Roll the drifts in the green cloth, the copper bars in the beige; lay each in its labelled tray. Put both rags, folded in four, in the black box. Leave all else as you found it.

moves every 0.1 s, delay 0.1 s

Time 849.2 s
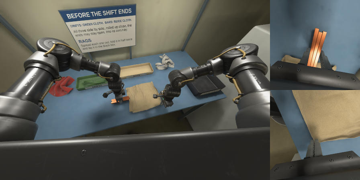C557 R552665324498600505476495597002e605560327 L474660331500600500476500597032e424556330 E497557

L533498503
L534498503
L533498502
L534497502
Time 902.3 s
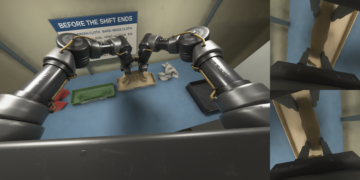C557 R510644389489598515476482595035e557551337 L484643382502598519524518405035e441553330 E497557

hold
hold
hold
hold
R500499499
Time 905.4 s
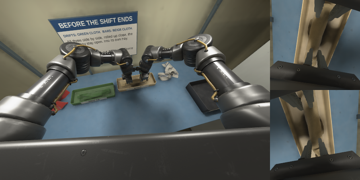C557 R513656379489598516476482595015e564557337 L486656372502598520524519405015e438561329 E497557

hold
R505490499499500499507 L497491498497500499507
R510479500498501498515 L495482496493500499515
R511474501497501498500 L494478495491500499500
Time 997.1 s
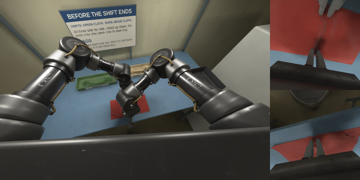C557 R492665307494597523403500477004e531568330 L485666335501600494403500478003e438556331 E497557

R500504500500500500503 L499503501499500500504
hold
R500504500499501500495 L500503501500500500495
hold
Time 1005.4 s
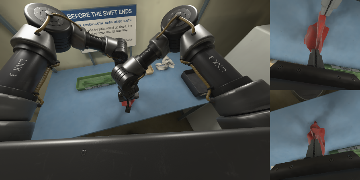C557 R488638320494597523403499478002e535537332 L482638349501600495403500478002e434535330 E497557

R497512508 L497512509
R497512508 L498512508
R498512508 L498512508501500501500
R499512508 L498512509
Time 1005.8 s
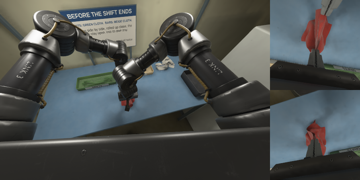C557 R487643324494597523403499477002e535542332 L481643352501600495403500478002e436540330 E497557

R498511508 L499512509
R498511508 L498512508
R498512508 L497512509
R498511508 L498511509
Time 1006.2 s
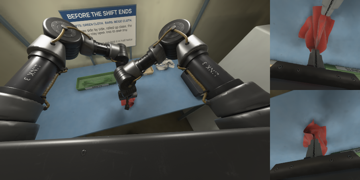C557 R486648328494597523403499477002e536546333 L480648356501600495403499478002e437544330 E497557

R498511508 L498511508501500500500
R498510508 L498510508e500513501
R498510508 L498510509e500516500
R498510508 L498511509e504513500
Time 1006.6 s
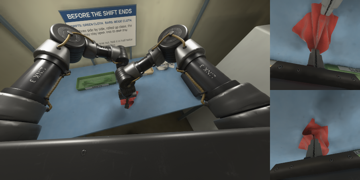C557 R485652331494597523403499478002e536549333 L479653360501600496403500478002e438549331 E497557

R498511509 L498511509
R498511508e502513500 L498510508
R498510508e506517501 L498510509501500500500
R498510509 L498511510e504516499
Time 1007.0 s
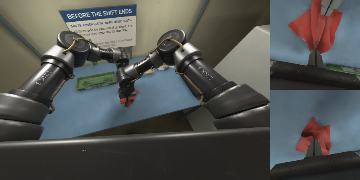C557 R485657335494597523403499477002e537555333 L478657363501600496403500478002e441553330 E497557

R498511511 L497511511
R497511511 L497511511
R497511511 L497510512
R497511510 L497511511501500500500e508517498
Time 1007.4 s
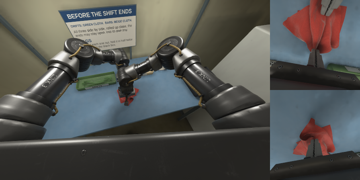C557 R484661340494597523403499477002e537559333 L477661368501600496403500478002e444559329 E497557

R498510510 L498510511e508517497
R498507506 L498507507
R499503502
R500501500
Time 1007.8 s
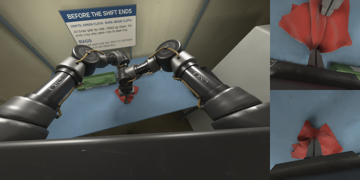C557 R482664343494597523403499477002e536560332 L476664372501600497403500478002e446564329 E497557

hold
R500501500500500500510 L500501500500500500510
R500501500500500500508 L500501501500500500508
R500501499500500500516 L500501501500500500518
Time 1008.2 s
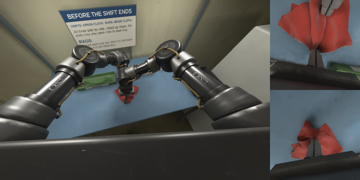C557 R482664343494597523403499477010e536560332 L476664372501600497403500478005e446564329 E497557

R501500499 L500500500
R501498499500500500513 L500498499500500500513
R502493499499502500500 L499493498501498500500
R504488499498504501504 L499488497501496501504
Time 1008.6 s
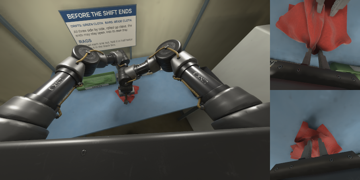C557 R483663343494597523403499478023e536560332 L476664372501600497403500477023e445563329 E497557

R504485499498506501500 L498485497501496501500
R505484498498506501503 L498485497502496500503
R505485497498505501500 L497485497502495500500
R505485498498506501500 L497485496501494501500
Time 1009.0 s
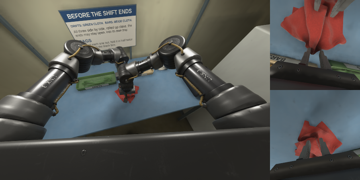C557 R485657342494598521401497485030e540555334 L475657370500600500404500471030e439557330 E497557

R509489499498511501500 L496489490500489501500
R513493499497515501500 L495493484500484500500
R517495500496518501500 L493495481500481500500
R516495500496518501500 L492495480500481500500
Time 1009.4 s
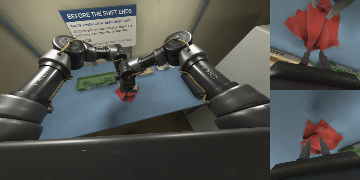C557 R489652342496598518400495503030e545554335 L473653366500600500411500454030e431555330 E497557

R516495500496518500500 L492495480500481500500
R516494500496518501500e511497502 L493495481500481500500
R516494500496518501500e514496503 L493495481500481500500
R516495500497518501500e515498502 L493494480499481500500e481499497
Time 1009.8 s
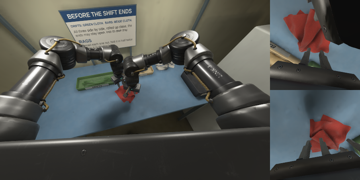C557 R496651342499599513405495530030e551553336 L470651357499600501428500431030e422556330 E497557

R516495500497518501500e515500502 L493495480499481500500e483499497
R515494501496518501500e515498502 L493493482500481500500
R517496499496518501500 L493496480500481500500e485498497
R516494500496518501500 L492494481500481500500e488490498
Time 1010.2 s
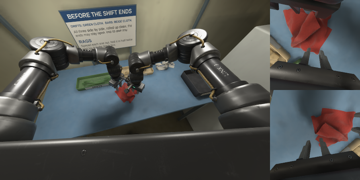C557 R503647342500600508416496555030e558551337 L467647349500600500450500414030e415554328 E497557

R515494501496518501500 L493494481500481500500e489490498
R516496500496518501500e516496501 L493496479499481500500e488495497
R516494500497518501500e515489500 L493494481499481500500e490490498
R514495500497517501500e514491500 L493494483500482500500e492489499
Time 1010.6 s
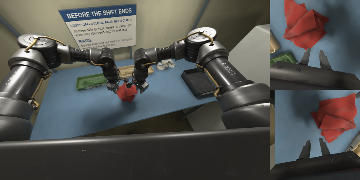C557 R509645342500600503434498575030e565549337 L464645341500600500476500403030e410551327 E497557

R509498499498511500500 L495498488500488500500e495495500
hold
hold
hold
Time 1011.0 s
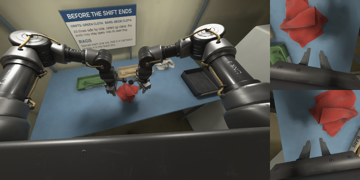C557 R513644342500600500445500583030e567548337 L462644337500600501490501401030e409549327 E497557

hold
R507503502500496500500 L513506496500498500500
R514505505500492500500 L526511492500495500500
R518506507500491500500 L532513491500494500500
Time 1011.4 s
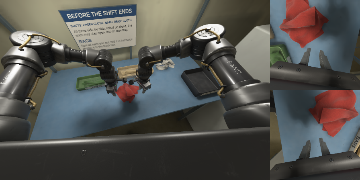C557 R515644343500600500441500581030e570549337 L466646336500600500492500400030e414552328 E497557

R518507508500491500500 L532513492500494500500
R516507507500491500500 L531514492500495500500
R516506507500491500500 L531514491500495500497
R516505507500492500500 L530513491500494500500
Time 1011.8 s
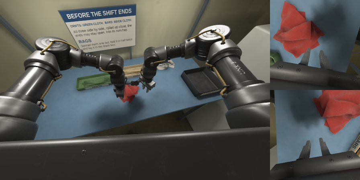C557 R521647346500600500431500572030e575549336 L479651332499600500500500400030e426558330 E497557

R515505507500492500500 L528512491500494500500
R509504504 L518508495
hold
R500500500500500500500 L499501500500500499500
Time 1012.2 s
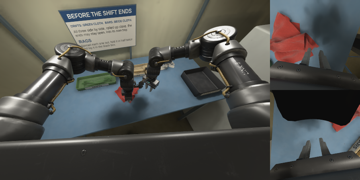C557 R526649348500600500425500566030e577550336 L488655330499600500507500400027e434561330 E497557

R499500499
hold
hold
L501500500
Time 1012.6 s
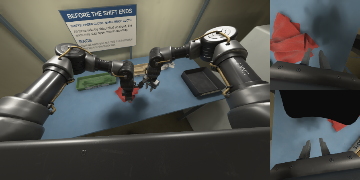C557 R527649348500600500425500566030e579550336 L489656330500600500507500400027e434562330 E497557

hold
R499500500
hold
hold
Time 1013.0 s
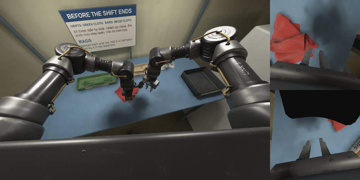C557 R527649348500600500425500566030e578550336 L489656330500600500507500400027e434562330 E497557

R500500500
R500500501
hold
hold
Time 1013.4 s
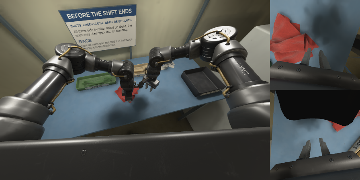C557 R526649348500600500425500566030e578550336 L488656330500600500507500400027e434562330 E497557

hold
L492506501500494500500e495500500
L483511503500488500500e486504499
L478513503500486500500e481508498
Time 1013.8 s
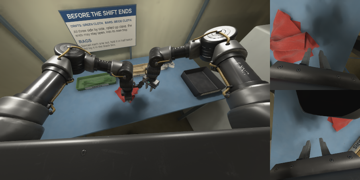C557 R526649348500600500425500566030e578550336 L485658331500600500515500401027e431562330 E497557

L477513503500486500497e479511497
L478513503500486500500
L481512503500487500500
L489510502500492500500
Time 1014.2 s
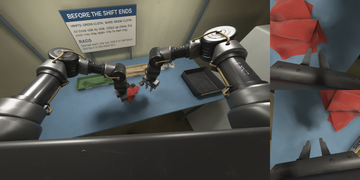C557 R526649348500600500425500566030e578550336 L476663332500600500535500406024e423567328 E497557

L496507501
L500506500
L500505500
L500505499500500500500
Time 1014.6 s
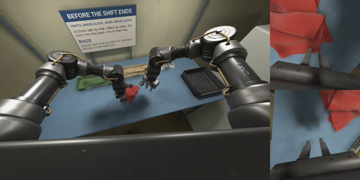C557 R526649348500600500425500566030e578550336 L475666332500600500537500407024e422569328 E497557

L500505499
hold
L499504500499500500496
hold
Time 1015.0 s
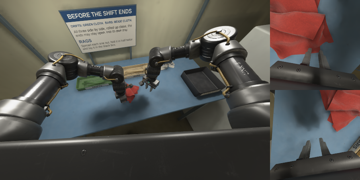C557 R526649348500600500425500566030e578550337 L475666333500600500537500407022e422569328 E497557

L499504501499500500493
hold
L499504501499500500497
hold
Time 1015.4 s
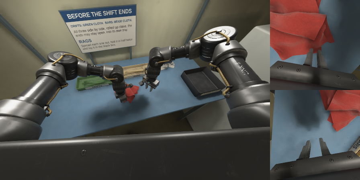C557 R526649348500600500425500566030e578550336 L475666333500600500538500407012e421569328 E497557

L499504502500500500497
L498504502
L498504502499500500497
hold
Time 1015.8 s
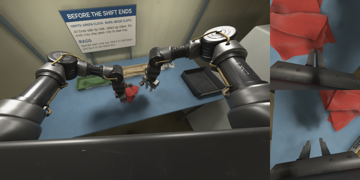C557 R526649348500600500425500566030e578550336 L474666334500600500538500407000e421569328 E497557

L499504501
L498504502
hold
hold
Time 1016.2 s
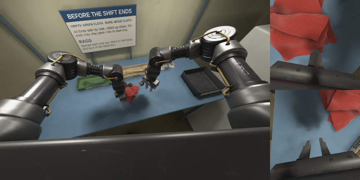C557 R526649348500600500425500566030e578550336 L474666334500600500538499407000e421569328 E497557

L499504501
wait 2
L498500499500501501500
L497496498500502501500
L497492497500502500500
